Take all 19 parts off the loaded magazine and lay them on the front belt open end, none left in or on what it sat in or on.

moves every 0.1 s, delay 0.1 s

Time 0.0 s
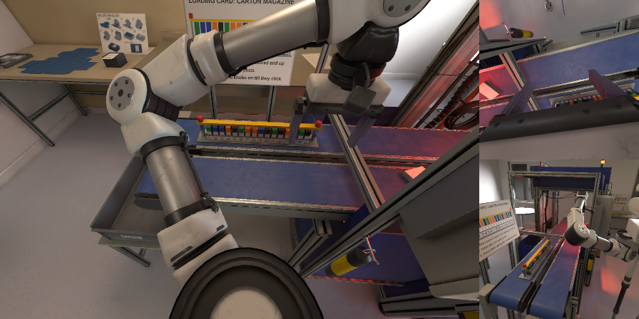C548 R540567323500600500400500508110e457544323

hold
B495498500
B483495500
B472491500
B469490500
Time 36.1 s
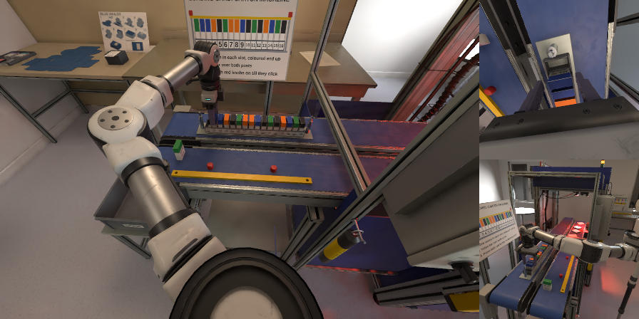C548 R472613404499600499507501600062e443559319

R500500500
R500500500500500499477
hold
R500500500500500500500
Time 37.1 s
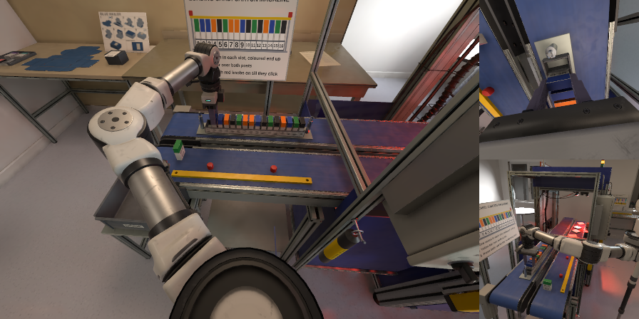C548 R472613404499600499507501600043e443559319

hold
R500493499
R500484499
R500474499
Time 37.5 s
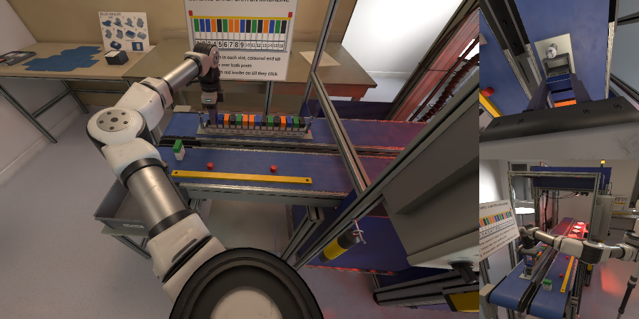C548 R472611404499600500507500600043e443558318

R499470497
R492475486499500500500
R485483474
R478494464
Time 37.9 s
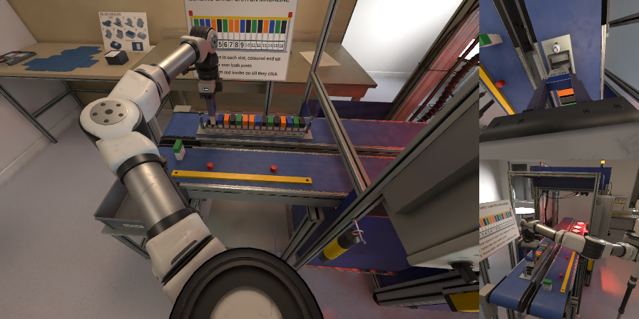C548 R471601401499600499507501600043e443553316

R475502458
R474507455
R474510455e469504458
R475514457499500500500e472508458
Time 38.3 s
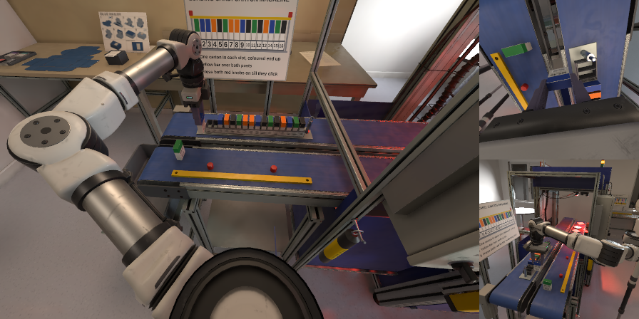C548 R461601384499600500507500600043e429551300

R477519461
R483524471
R490526483
R496522493
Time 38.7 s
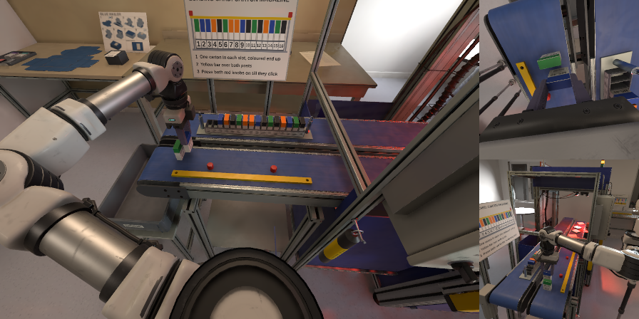C548 R452608368499600499507501600043e419555285

R499515498
R500507499
hold
hold
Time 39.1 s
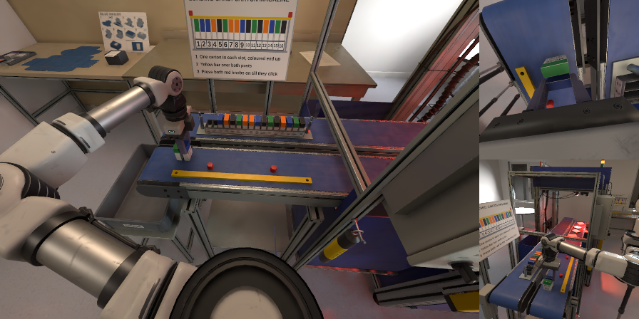C548 R451615366499600499507501600043e417558283

R500502500500500500519
hold
hold
hold
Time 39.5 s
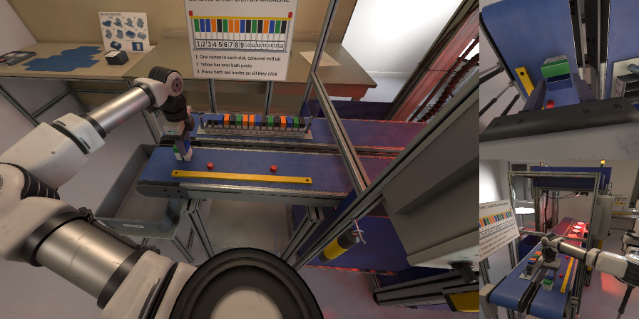C548 R451615366499600499507501600062e417558283

hold
hold
R500493500
R500482500
R502474503
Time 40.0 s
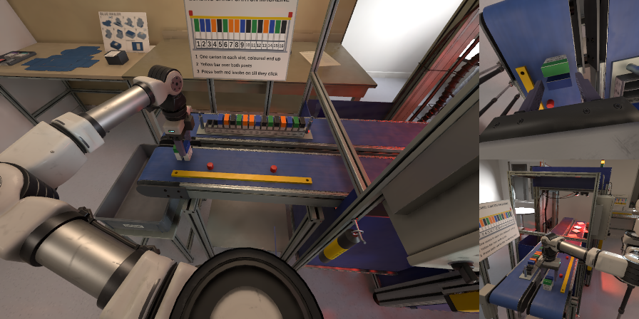C548 R451612366499600499507501600062e418556282

R507472509
R515477519
R523485530
R528492536
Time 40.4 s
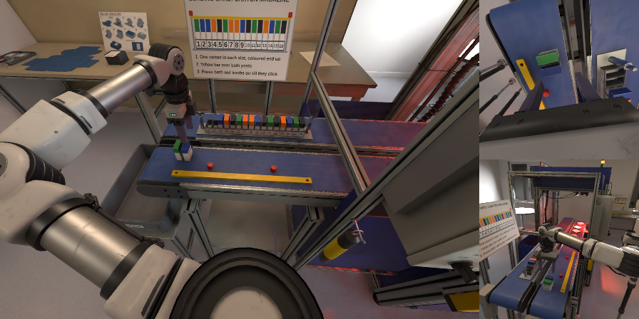C548 R455603372499600499507501600062e421552287

R529497538
R529499539
R529500539
R528501538
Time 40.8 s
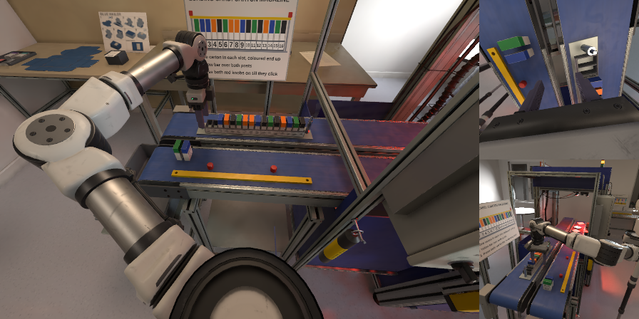C548 R467601389499600499507501600062e432551304

R527503536
R522506529
R513512518
R505512508
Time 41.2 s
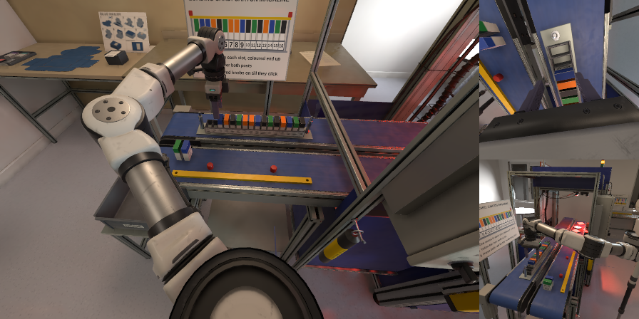C548 R478603402499600499507502600062e445553318

hold
hold
R500500500
hold
R500505500
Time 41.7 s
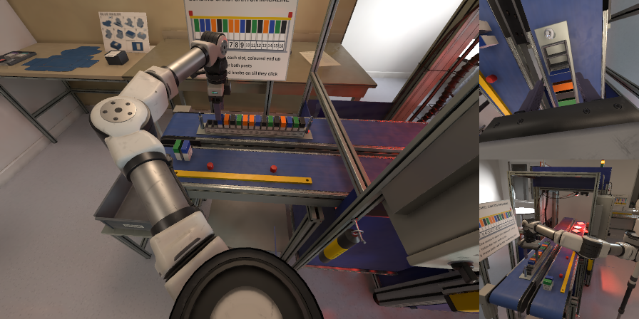C548 R478606403499600499507501600062e446555320

R499512500
R499517500
R500517500
R500513500
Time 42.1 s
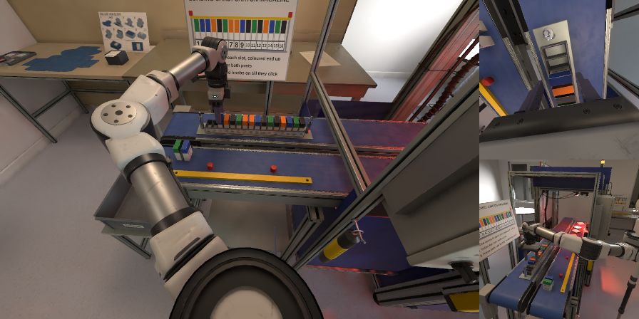C548 R478610403498600499507501600062e445557320

hold
hold
R500499500500500500477
hold
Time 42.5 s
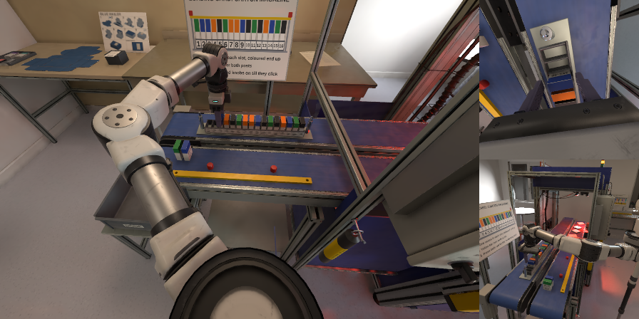C548 R478613403499600499507501600062e445558320

hold
hold
hold
hold
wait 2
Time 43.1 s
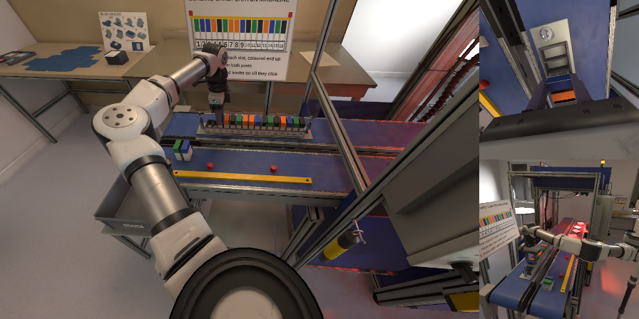C548 R478613403499600499507501600044e445558320

R500501499
hold
R500501499500500500494
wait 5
R500493499
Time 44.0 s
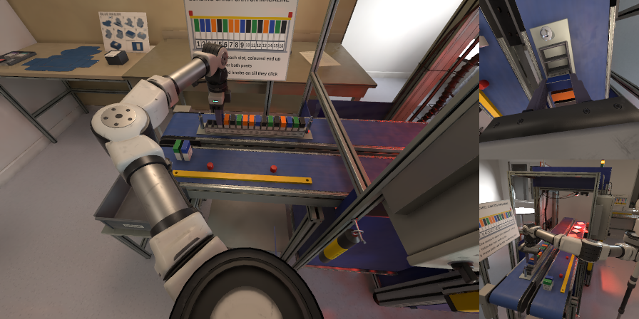C548 R478613403499600500507500600043e444558320

R500485499
R501475499
R499471497e503490500
R492474486
